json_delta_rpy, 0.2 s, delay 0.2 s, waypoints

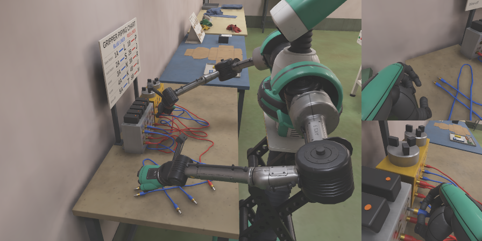R 568 -213 102, 45 0 -89, -9 -100 -5, 1, tips 17 35 107, 18 57 109, 7 45 63, -10 43 56, -22 42 51. L 431 322 181, -1 -50 -87, -100 3 -1, 13, tips 18 -27 106, 17 -67 108, 6 -43 74, -10 -40 66, -22 -39 59. Base. Camera 232 952 818, 16 -84 -53, -98 -18 0

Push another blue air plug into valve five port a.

{"right": {"position": {"x": -5.9, "y": 0.3, "z": -1.3}, "rotation": {"roll": 0.4, "pitch": 5.4, "yaw": 2.8}, "grip": 0.00, "thumb": {"thumb_x": 5.8, "thumb_y": 22.1, "thumb_z": -13.8}, "index": {"index_x": 4.9, "index_y": -22.3, "index_z": -17.4}, "middle": {"middle_x": 0.0, "middle_y": 0.1, "middle_z": 0.0}, "ring": {"ring_x": -0.3, "ring_y": -0.6, "ring_z": -0.5}, "little": {"little_x": 0.4, "little_y": 0.1, "little_z": 0.0}}, "left": {"position": {"x": 1.8, "y": -0.2, "z": -0.8}, "rotation": {"roll": 0.0, "pitch": 0.1, "yaw": 0.0}, "thumb": {"thumb_x": 0.0, "thumb_y": 0.3, "thumb_z": 0.4}, "index": {"index_x": 0.0, "index_y": -0.1, "index_z": 0.1}, "middle": {"middle_x": -0.1, "middle_y": -0.3, "middle_z": -1.1}, "ring": {"ring_x": 0.0, "ring_y": 0.0, "ring_z": -0.2}, "little": {"little_x": 0.2, "little_y": 0.0, "little_z": 0.0}}, "base": {"forward": 0.0, "left": 0.6, "turn_left": 0.0}}
